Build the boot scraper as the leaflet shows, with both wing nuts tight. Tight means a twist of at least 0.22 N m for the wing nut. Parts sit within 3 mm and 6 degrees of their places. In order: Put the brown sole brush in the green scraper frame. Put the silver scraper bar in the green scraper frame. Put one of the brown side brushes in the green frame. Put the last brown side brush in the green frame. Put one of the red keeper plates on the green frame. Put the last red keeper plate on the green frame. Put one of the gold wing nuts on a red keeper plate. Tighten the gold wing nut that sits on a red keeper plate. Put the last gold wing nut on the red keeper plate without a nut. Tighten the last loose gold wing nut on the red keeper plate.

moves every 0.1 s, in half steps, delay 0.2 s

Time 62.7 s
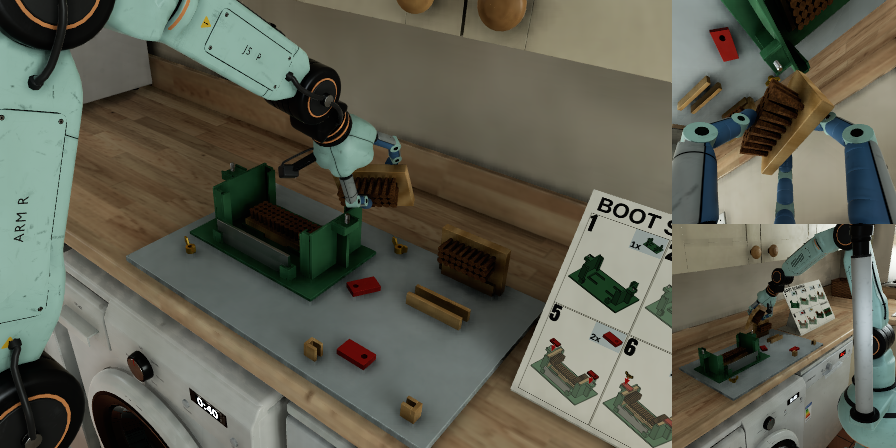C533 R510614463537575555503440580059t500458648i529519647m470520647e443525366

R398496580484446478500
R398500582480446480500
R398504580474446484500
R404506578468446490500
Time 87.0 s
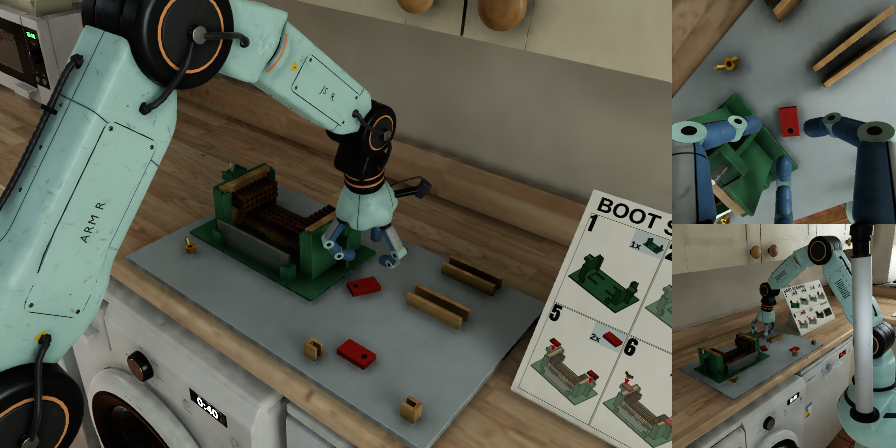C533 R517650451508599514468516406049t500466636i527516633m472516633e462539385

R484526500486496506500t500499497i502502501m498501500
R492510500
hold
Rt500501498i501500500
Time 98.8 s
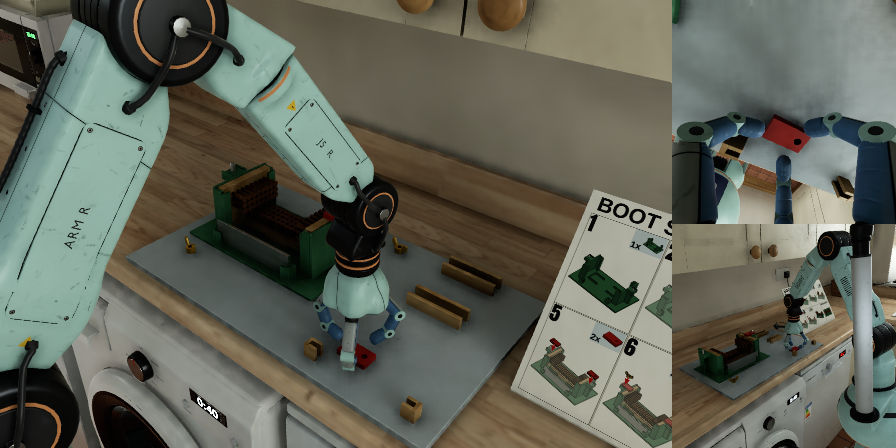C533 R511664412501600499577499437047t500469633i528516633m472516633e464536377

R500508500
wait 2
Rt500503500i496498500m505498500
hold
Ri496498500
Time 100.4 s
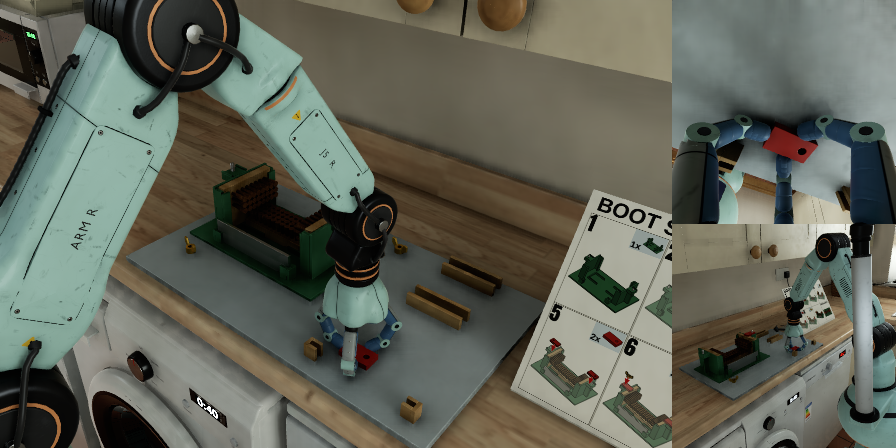C533 R511666412501600499577499437033t500476631i522512632m479512632e465537377

R486442526520476480500i496499499
R478436540528462472500
R470430558530446464500m505498498
R464428572524436460500i496499498
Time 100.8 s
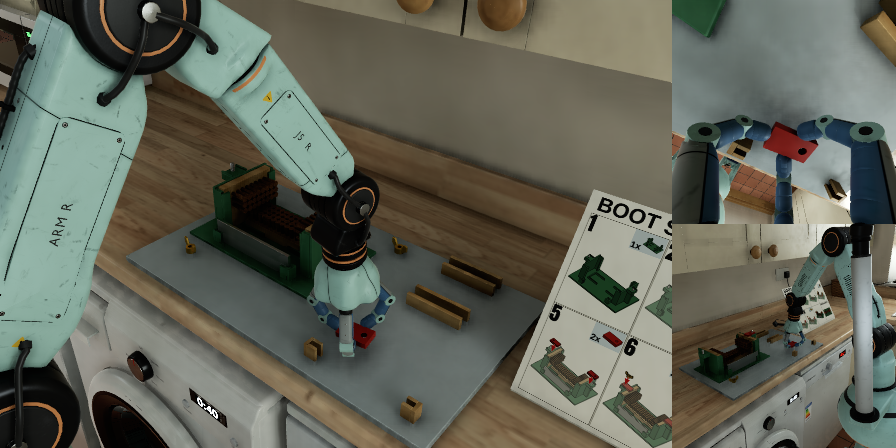C533 R508655418514598514587495451033t500476632i522512632m479512632e454530370

R458430586514426460500
R454434596506420462500
R452440600498418462500
R446448604494416462500m505499498
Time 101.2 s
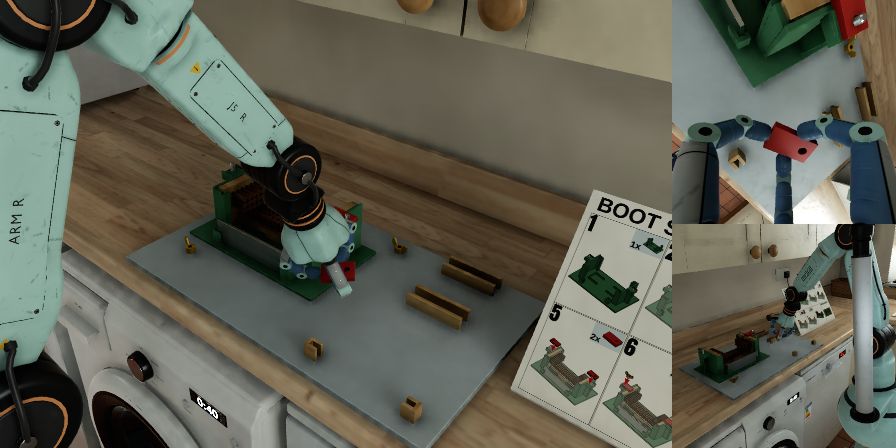C533 R500640437528589537596470500033t500476632i522512632m479512632e442525364

R442456606490412460500
R440466606488412458500
R436476604488412456500i495500498
R436488600488412454500
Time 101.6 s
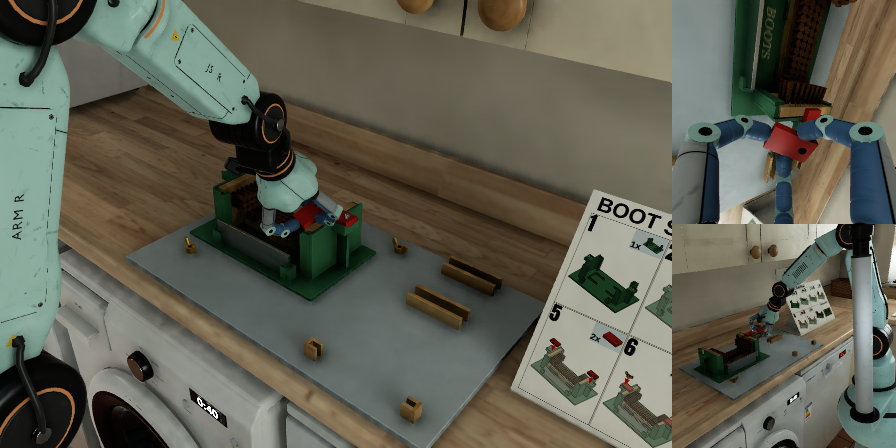C533 R490631456527584546570450551033t500476632i522512632m479512632e441525365

R434494600484412454500
R434500598478414456500
R434506598468412462500
R438510594460414470500
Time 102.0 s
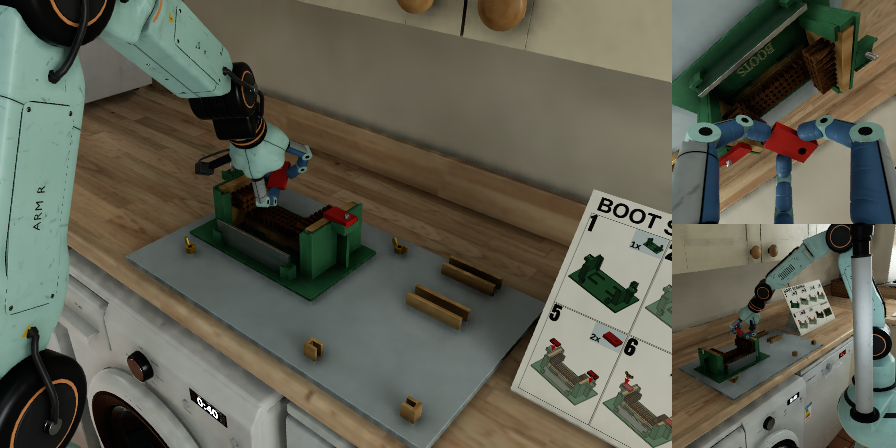C533 R477628479522582552505446584033t500476632i521512632m479512632e441527374

R446512582454424482500
R456512568452436490500
R464512558450446498500
R474514548454456504500
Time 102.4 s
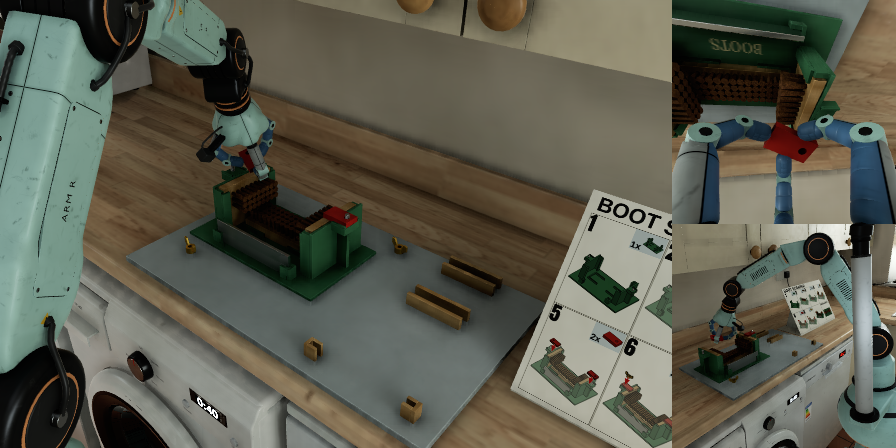C533 R463631499510595530442481579033t500476632i521512632m478512632e441541399

R480518536460466508500
R488520524470478508500m506499498
R494514512484488504500
hold
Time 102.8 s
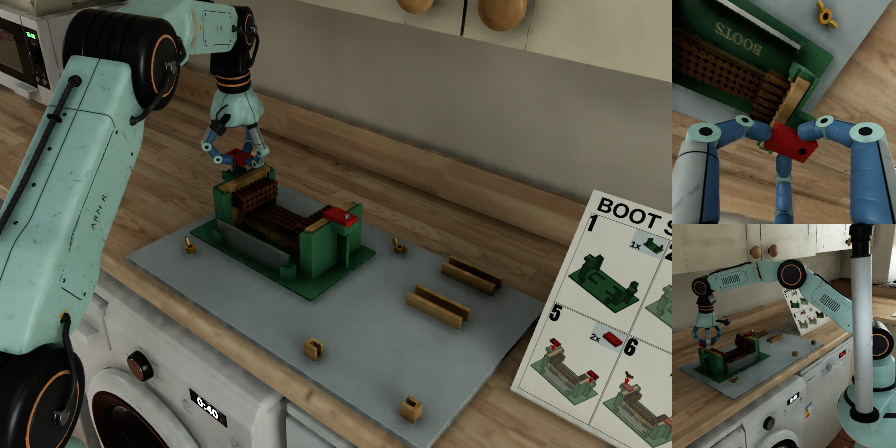C533 R458635506501600501423500564033t500476632i521513632m478512632e442563419

R500498498500500500500i495499498
hold
hold
hold
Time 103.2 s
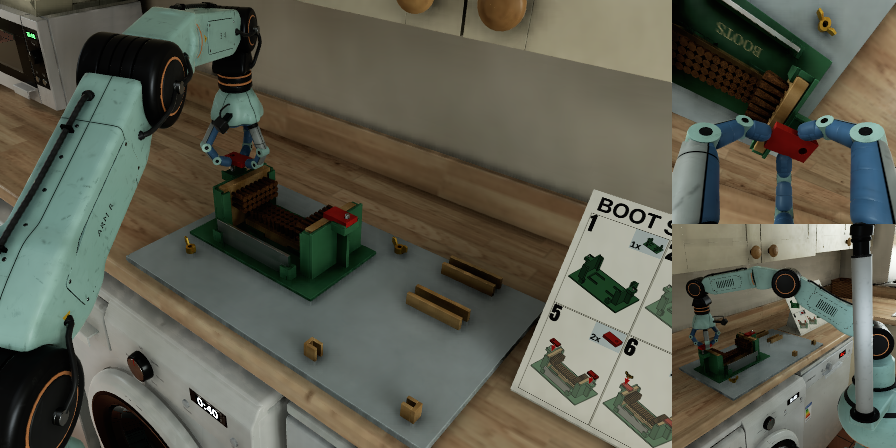C533 R458636506501600499422501563033t500476632i521513632m479512632e442565421

Rt500500499
hold
hold
R498500498502504502500t500501500
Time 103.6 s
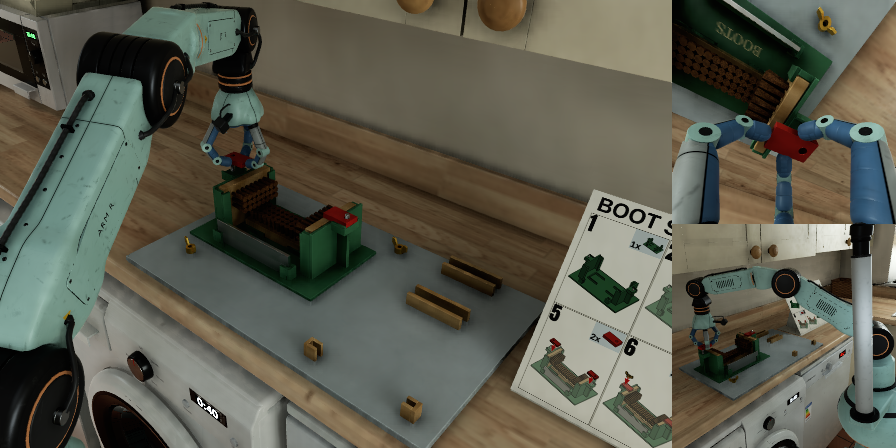C533 R458636506501600500422501563033t500476632i522513632m479512632e442565420

R498500494506506502500
R498500494504504502500
R500500498
R500506502m506499497
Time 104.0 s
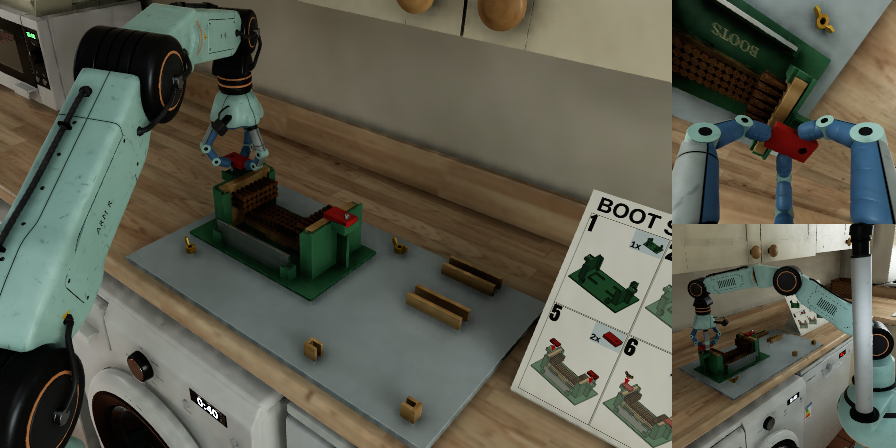C533 R457636505500600502424498565033t500476632i522513632m479512632e442562419

R500508502
R500508500
R500508498
R500510498
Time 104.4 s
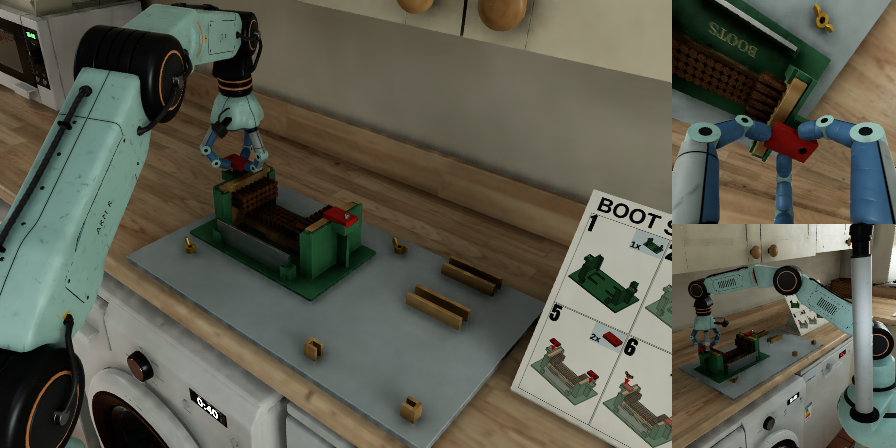C533 R457637506499600502424498565033t500476632i522513632m479512632e443563419

R500512500
R500512500i495498497
R500510500
hold
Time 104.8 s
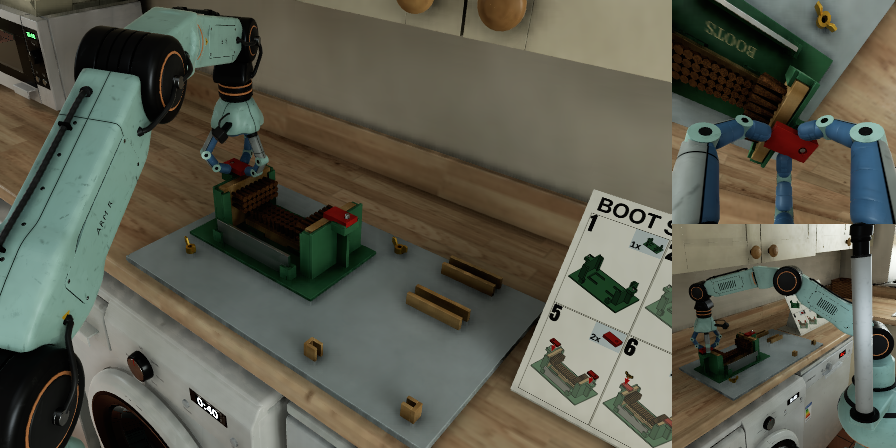C533 R457640505499600502424498565033t500476632i522513632m479512632e443563419

R500502500i495499497
hold
hold
hold
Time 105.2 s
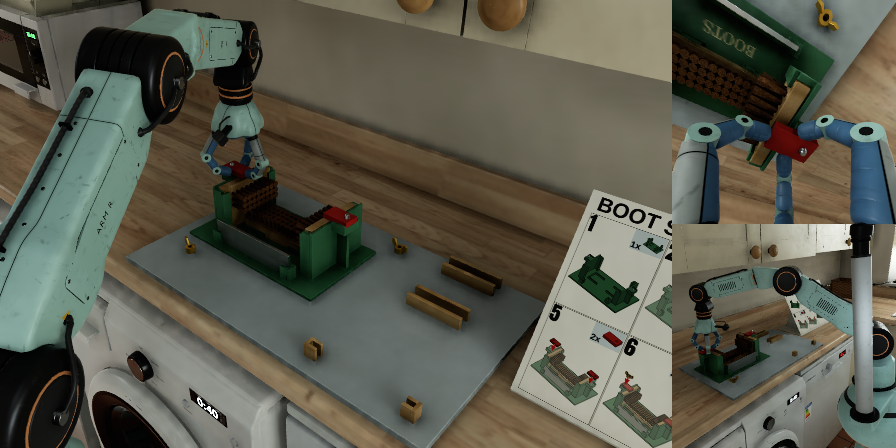C533 R457641505499600502424498565033t500476632i522512632m479512632e443564419

R502500500500502500500t500500501
R502498502
R502500502
R500502500t500500499i494499498
hold
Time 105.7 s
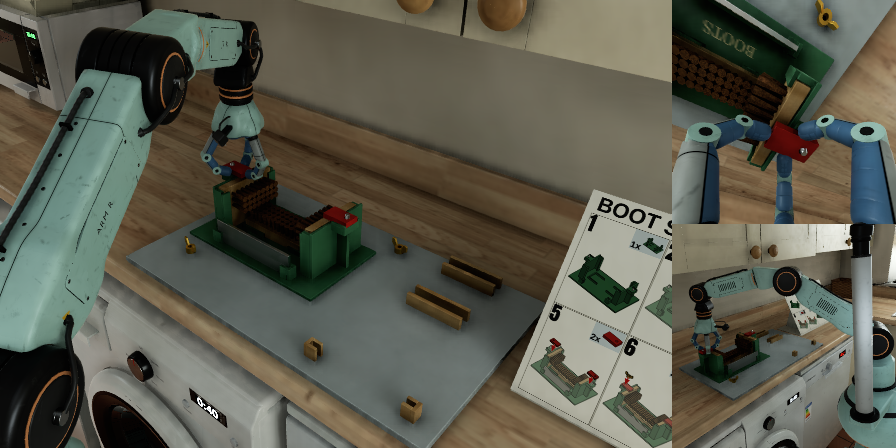C533 R458641506499600502425498566033t500476633i522513632m479513632e443564419

Ri495500498m505499498
Rt500502499i496498498m504497498
hold
Rm504498498
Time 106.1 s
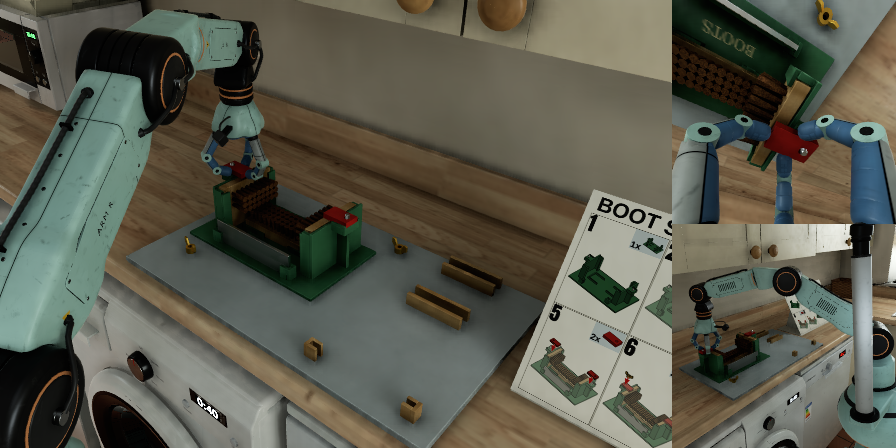C533 R458641506499600502425498566033t500476632i522513632m479512632e443564419

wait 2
Rt500501499i498499499m502499499
Rt500499500i499500500m500499500
Rt500498500i502501500m498501500
Rt500495500i504502500m496502500
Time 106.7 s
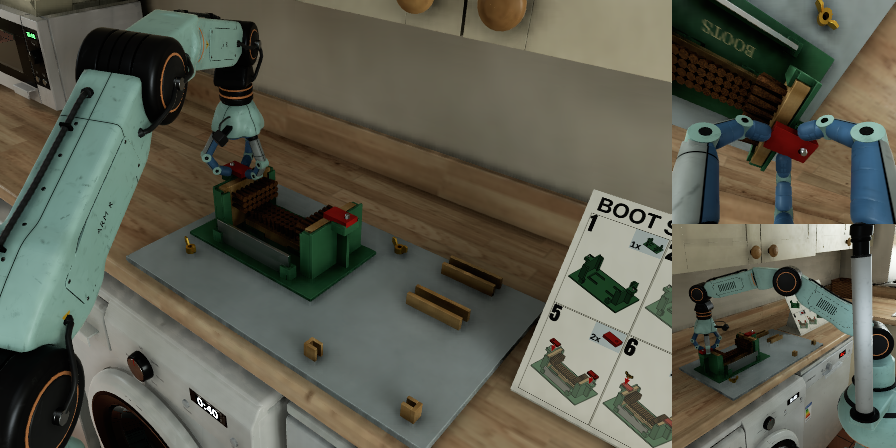C533 R458641506499600502425498566033t500476632i522512632m479512632e443564419

Rt500494500i506503501m494504500
Rt500495501i505503502
Ri504503502m497503501
R500500500i504503502
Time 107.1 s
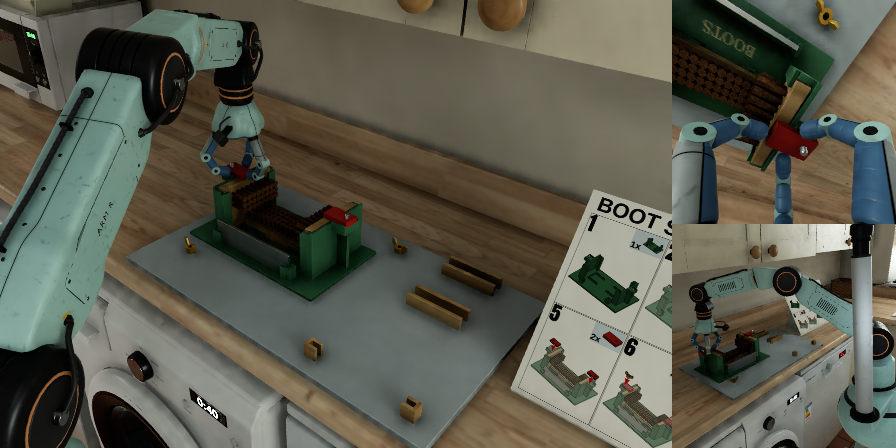C533 R458641506499600502425498566041t500471632i525514632m475513632e443564419

Ri504503502
Ri501501500
R500496502i499499499
R500482500502500500500i498499499
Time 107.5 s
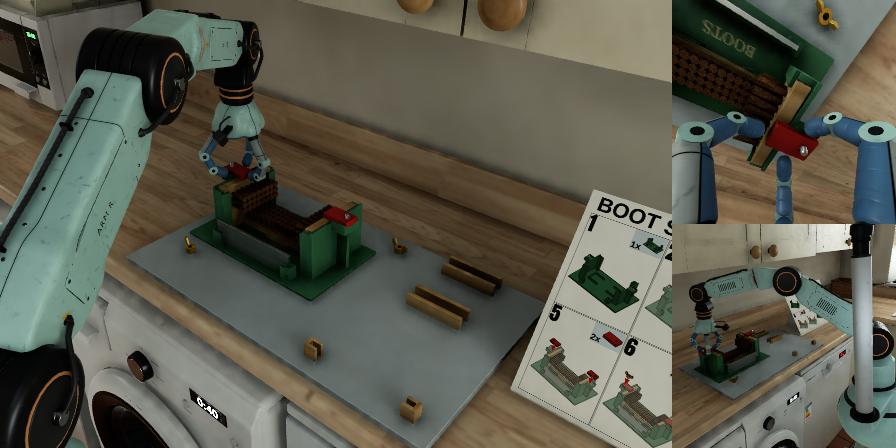C533 R458641506499600502425498566048t500469633i529517634m472516633e443564419

R504466498506498498500
R514462494520494494500
R524468490534488488500
R534474486540484484500
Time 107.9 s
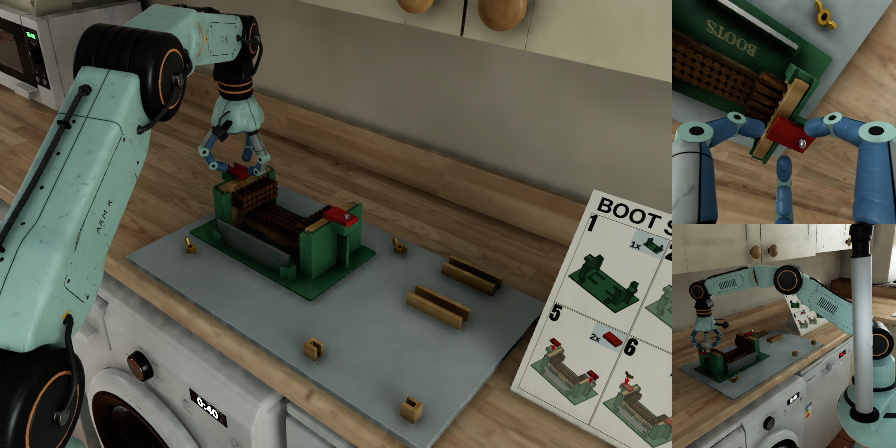C533 R458636506501600506424497565047t500469633i528516633m472516633e443558415

R540480484540480480500
R550484482540478476500
R562486480538474472500
R580486476532466464500
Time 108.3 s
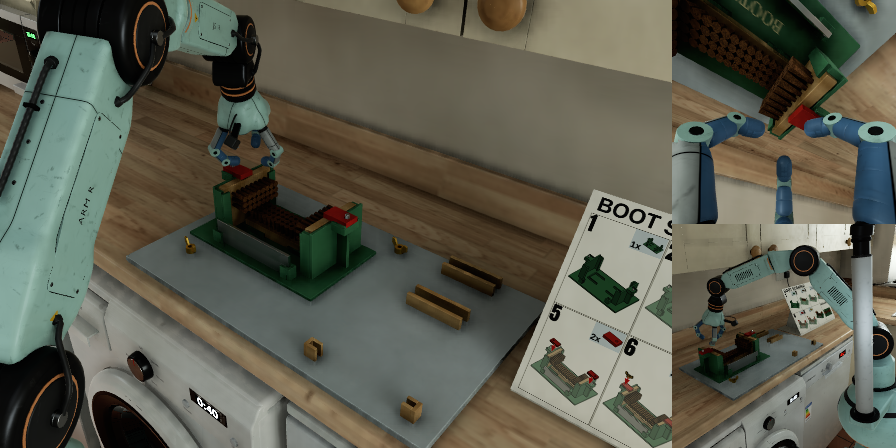C533 R466631504510593534415490552047t500469633i528516633m472516633e443542399

R598488472524460456500
R610492470510458454500
R616498470498456454500
R616506470488458454500
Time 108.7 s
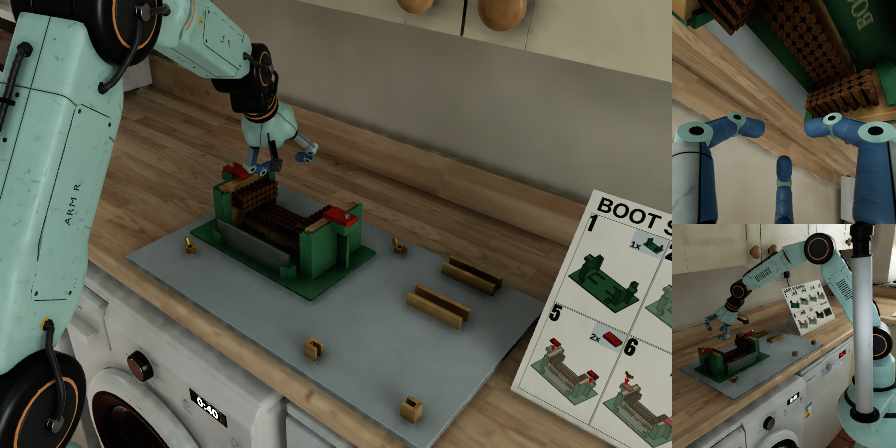C533 R485628498522579557404507526047t500469633i528516633m472516633e447536389

R616514468480460458500
R610530466472462466500
R602546466468464474500
R586562470462470488500
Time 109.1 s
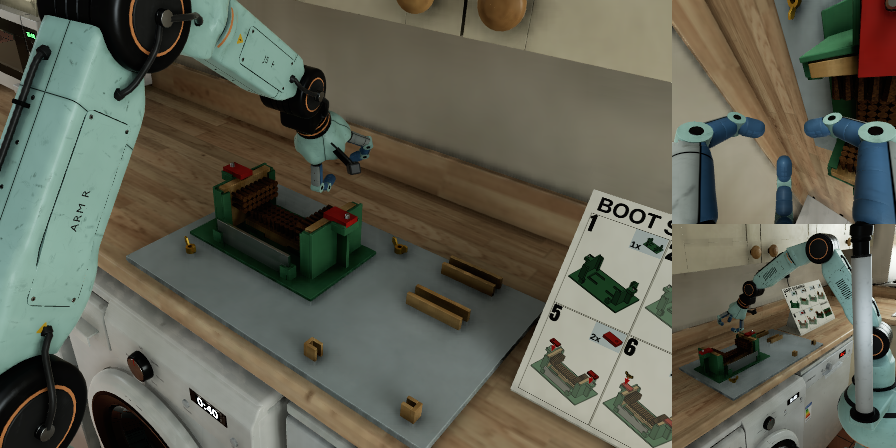C533 R510629491528578556408538494047t500469633i528516633m472516633e456539390

R566570476458478502500
R550568482456482510500
R538556486458486514500
R528550488458488518500
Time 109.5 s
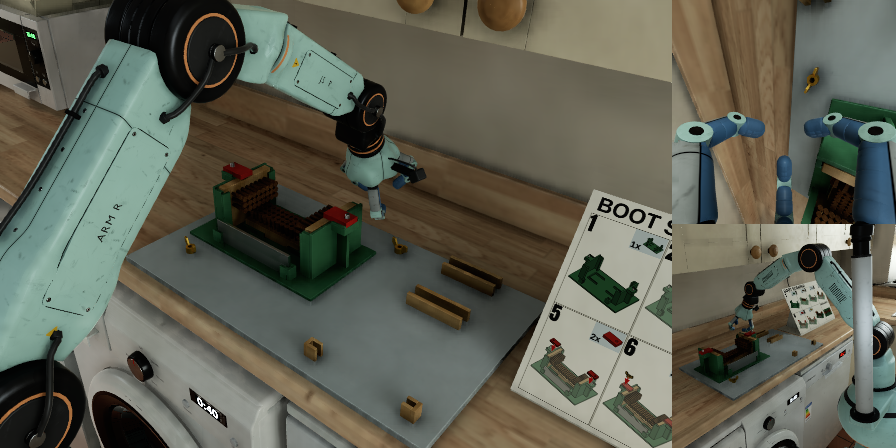C533 R527644484521590537414535464047t500469633i528516633m472516633e467552398

R522546490462490520500
R516542492466490518500
R510534492472492516500
R504520494484494510500
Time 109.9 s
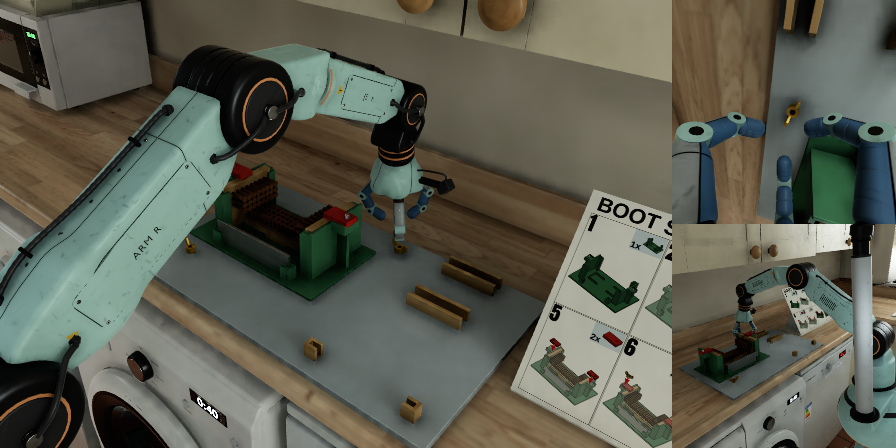C533 R532655480506599510415510449047t500469633i528516633m472516633e477573409

hold
hold
hold
hold
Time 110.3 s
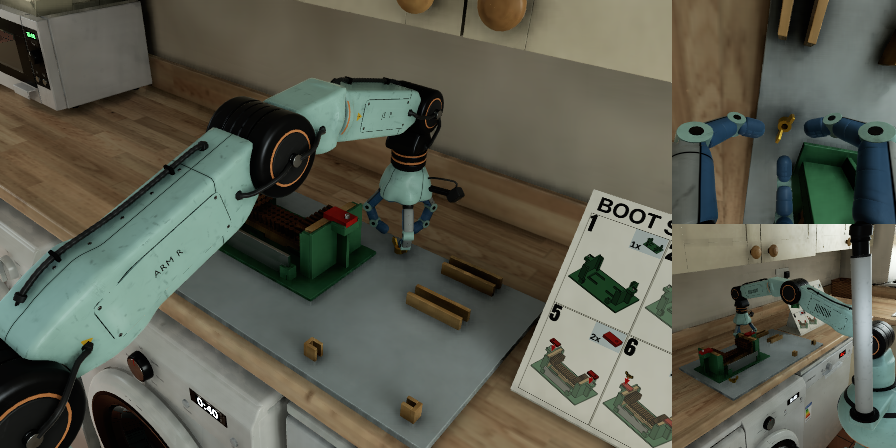C533 R533658479499600500416500445047t500469633i528516633m472516633e480581411

hold
hold
R500510500498500500500t500502500i498498500m502498500
R500522500t500501500i496498499m504498499
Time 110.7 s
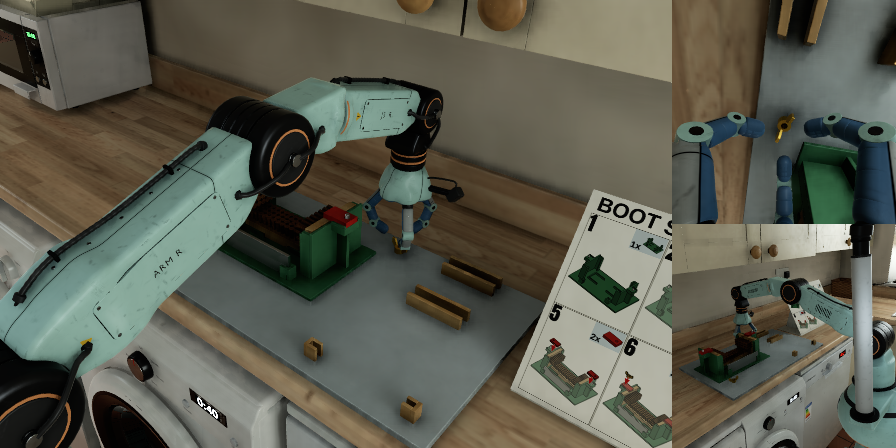C533 R533658479500600500416500446047t500469633i528516633m472516633e480581411

R500532500498500498500t500502500i498499500m502499500
R500532500t500501499i496498498m504498498
R500526500t500501500i500500501m500500501
R500518500i501500500m499500500
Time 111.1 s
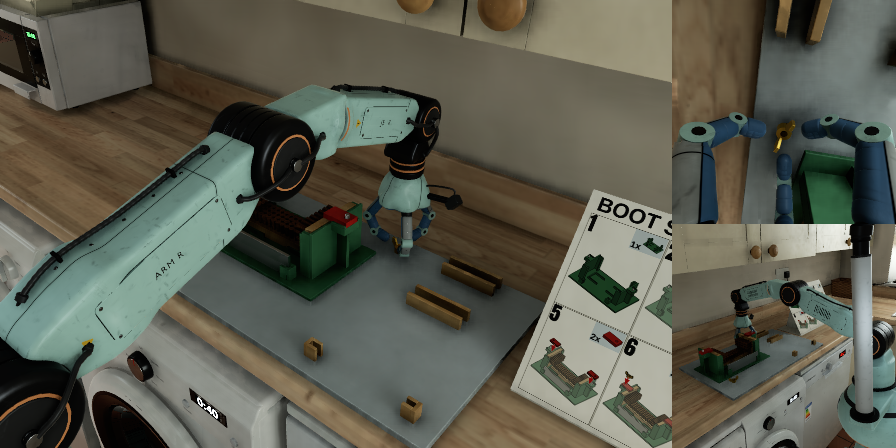C533 R533664479500600499416500445041t500471632i525514632m475514632e480584412

R500510500
Ri501500500m499500500
hold
hold
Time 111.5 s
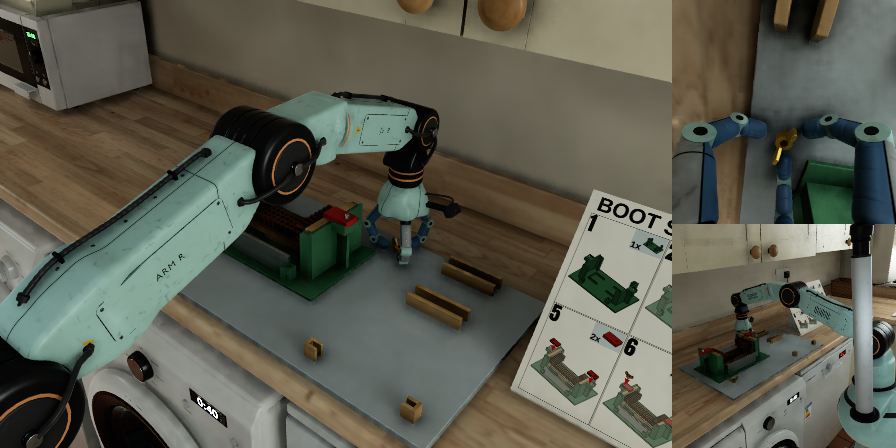C533 R533666479500600499416500445042t500471633i525514632m475514632e480585412

Rt500512500i490495500m510494500
hold
Rt500511500i490494500m510494500
Rt500498499i499499499m502499499
Rt500500498i496498497m504498497
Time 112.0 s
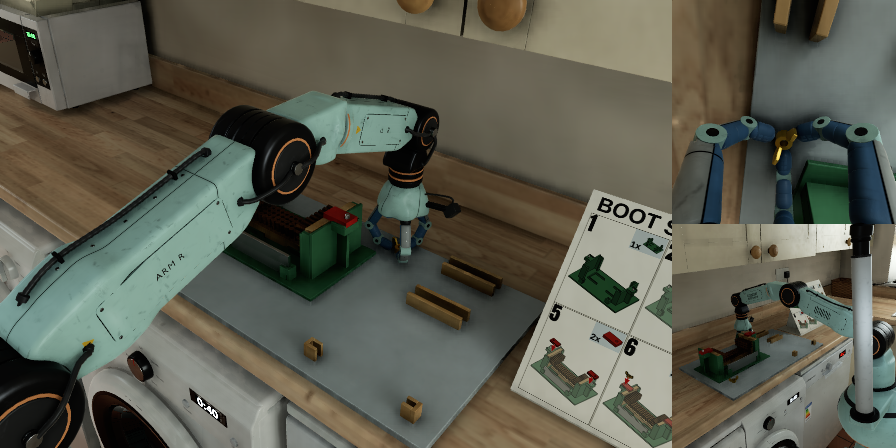C533 R533666479500600499416500445020t500483633i516510633m484509633e480585412

Rt500501498i496498497m504498497
hold
hold
Rt500502500i498498500m502499500
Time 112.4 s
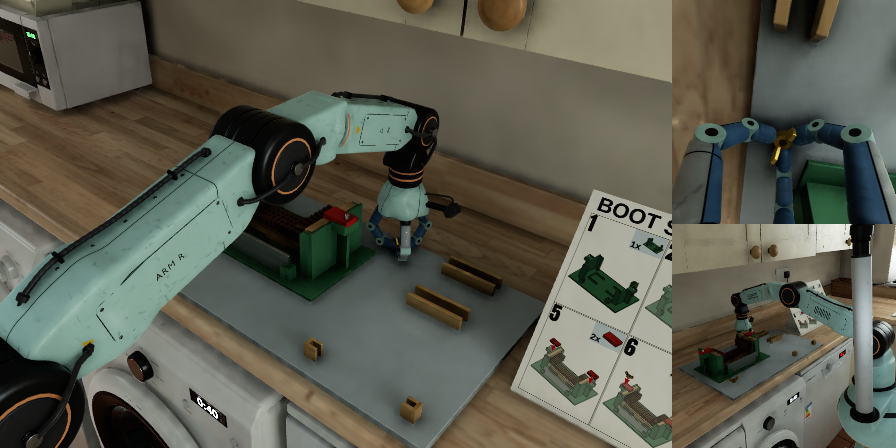C533 R533666479500600499416500445016t500482631i513508630m487507630e480585412

hold
Rt500502499
R500490500504504498500t500503499i497498499m503498499
R498470498510510494500
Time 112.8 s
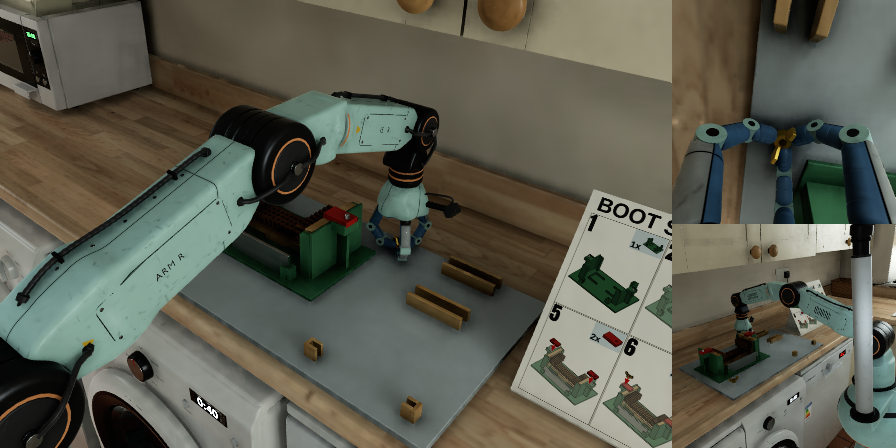C533 R533666479501600499416500445015t500483632i513508631m488507631e480585412

R494450496522522488500
R490438492534536482500
R484428486544550482500
R478416484550564488500
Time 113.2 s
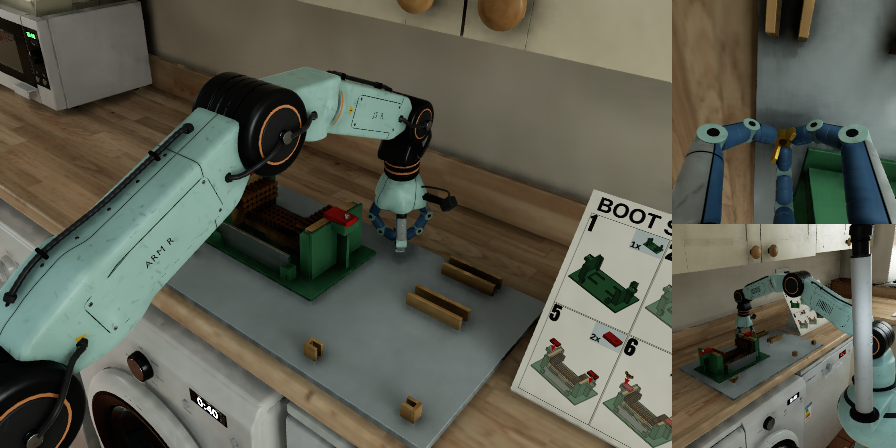C533 R532659479508599510411511457014t500483632i513508631m488507631e477573409

R472410482546578502500
R466410482538586520500
R458428478522588532500
R444456470502586542500
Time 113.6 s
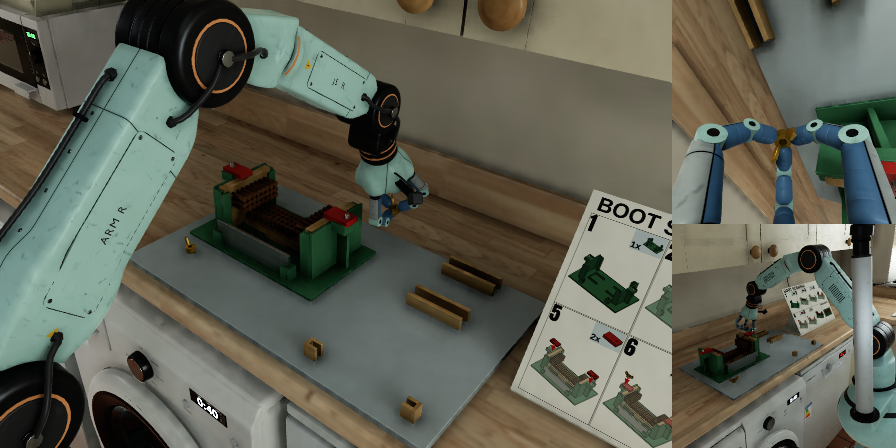C533 R527638476525590535404519521014t500483632i513508631m488507631e463544391

R438484464486578544500
R440500466472564542500
R450512470466548536500
R460520476466536530500
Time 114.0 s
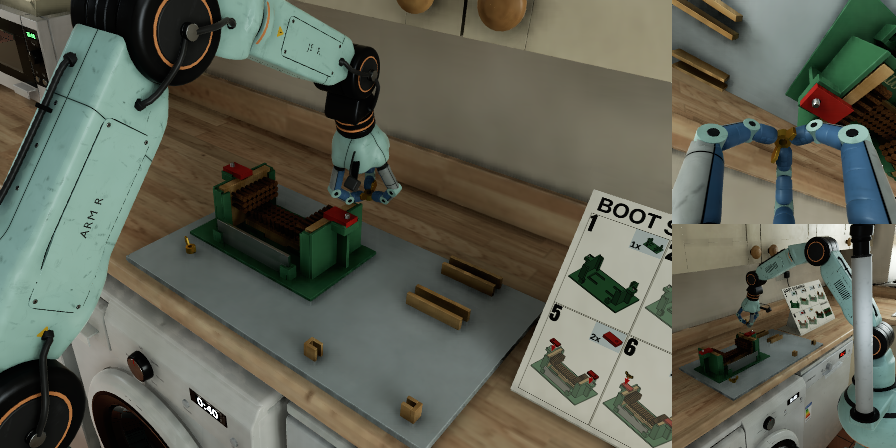C533 R514632469514597518429497571014t500483632i513508631m488507631e459541390

R474518484474522520500
R488510492486510510500
R498502498494502504500
hold
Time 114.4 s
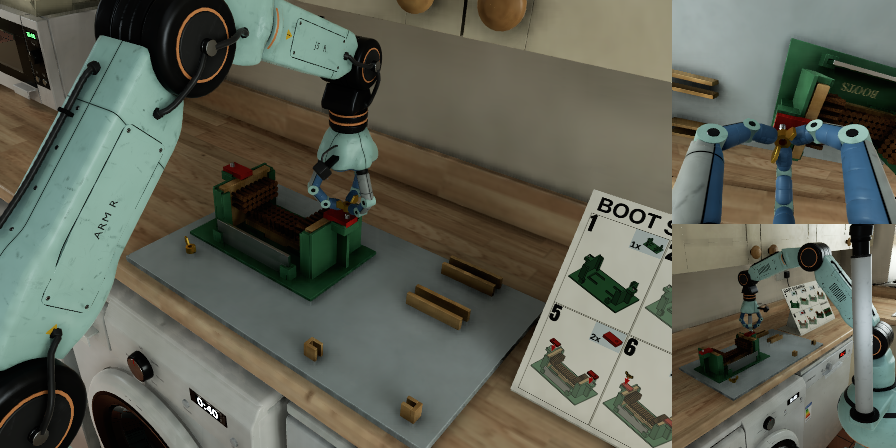C533 R507635465501600500444501583014t500483632i513508631m488507631e461545395

hold
hold
hold
hold
R502504500500496502500
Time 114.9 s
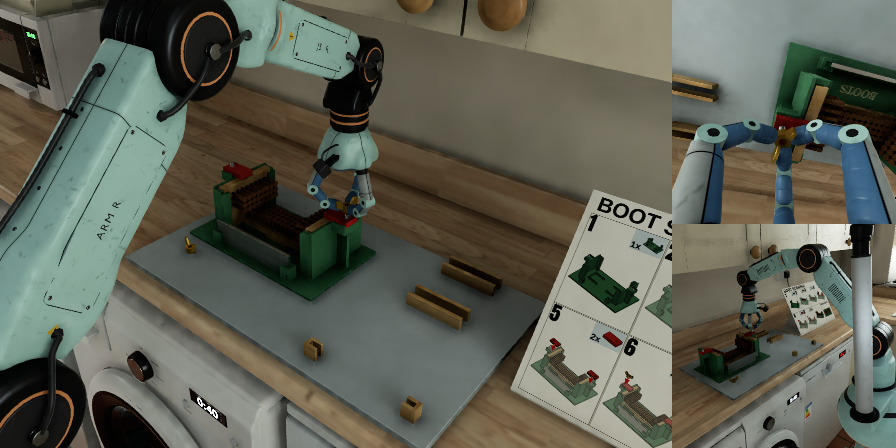C533 R507635465500600499444501583014t500483632i513508631m488507631e461546396

R504506500502494504500
R504506500
R502506500
R500508500
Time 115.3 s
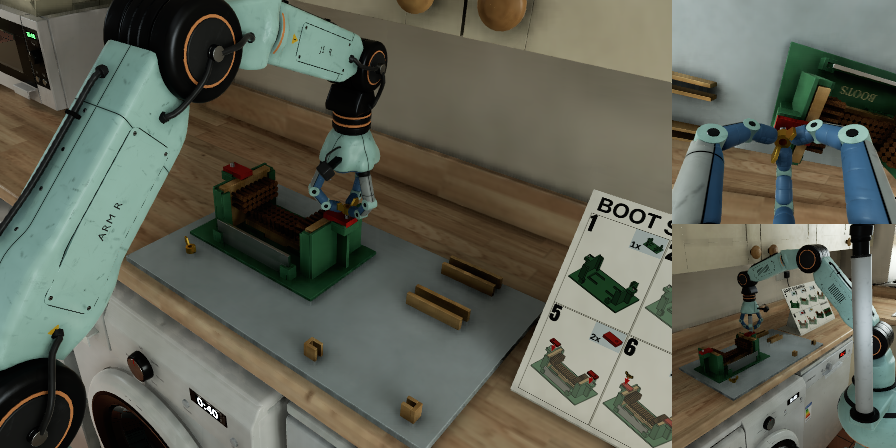C533 R508636465498600499442500581014t500483632i513508631m488507631e462547396

R500506500
R500504500
R500504500500506500500i496497497
R500504500498544500500
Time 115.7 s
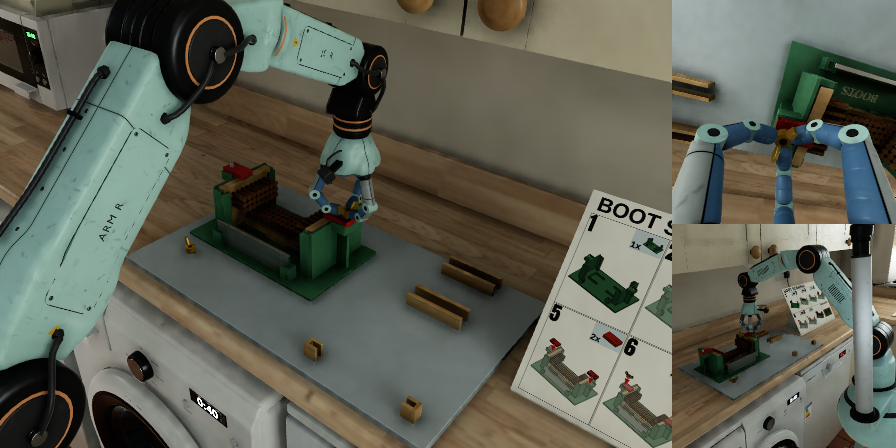C533 R508637465499600499442500581014t500484632i513508632m488507631e462547396

R502502500498584500500
R502502500498602500500
R502502500500606500500
R502502500500608502500
